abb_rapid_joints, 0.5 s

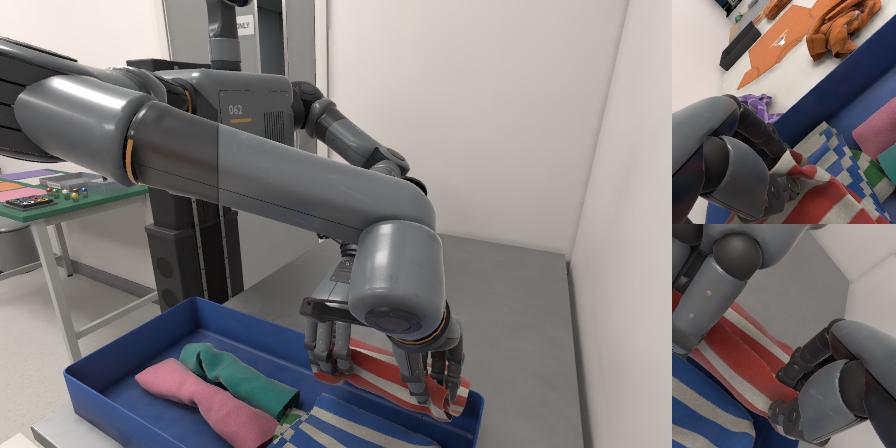R joints 70 74 -82 91 131 -53 -82, 579 -259 925, 13 1 -99, -3 100 0, 0, tips 18 42 122, 25 60 125, 6 59 125, -13 54 121. L joints 60 10 -69 89 59 -49 -6, 455 -266 929, 8 -14 -99, 0 99 -14, 1, tips 17 -42 122, 25 -60 125, 6 -59 125, -13 -55 121. Torso joints 689. Base. Camera 661 -621 1260, -46 83 -32, 87 49 0
T_ROB_R: MoveAbsJ [70.3,74.2,-82.1,90.5,131.2,-52.9,-81.9], vmax, fine, tool0;
T_ROB_R: g_MoveTo 0.4;
T_ROB_R: Set_thumb [17.9,42.2,121.9];
T_ROB_R: Set_index [24.6,59.6,124.9];
T_ROB_R: Set_middle [5.6,58.6,124.7];
T_ROB_R: Set_ring [-13.2,53.8,121.1];
T_ROB_L: MoveAbsJ [60.0,9.9,-68.8,89.2,59.0,-48.8,-6.2], vmax, fine, tool0;
T_ROB_L: g_MoveTo 0.8;
T_ROB_L: Set_thumb [17.3,-42.2,121.6];
T_ROB_L: Set_index [24.6,-59.7,124.9];
T_ROB_L: Set_middle [5.6,-59.3,124.8];
T_ROB_L: Set_ring [-13.3,-54.8,121.4];
Set_torso [689.1];
Set_base [0.0,0.0,0.0];

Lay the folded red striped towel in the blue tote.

T_ROB_R: MoveAbsJ [66.5,74.1,-80.4,83.7,133.5,-56.4,-89.5], vmax, fine, tool0;
T_ROB_R: g_MoveTo 0.0;
T_ROB_R: Set_thumb [20.0,62.0,113.1];
T_ROB_R: Set_index [23.6,44.2,119.1];
T_ROB_R: Set_middle [5.6,51.2,121.6];
T_ROB_R: Set_ring [-13.3,53.4,121.3];
T_ROB_L: MoveAbsJ [61.7,1.0,-70.3,77.4,59.2,-44.6,-8.8], vmax, fine, tool0;
T_ROB_L: g_MoveTo 0.0;
T_ROB_L: Set_thumb [20.2,-61.2,112.7];
T_ROB_L: Set_index [23.6,-43.7,118.8];
T_ROB_L: Set_middle [5.6,-51.5,121.3];
T_ROB_L: Set_ring [-13.4,-54.0,120.4];
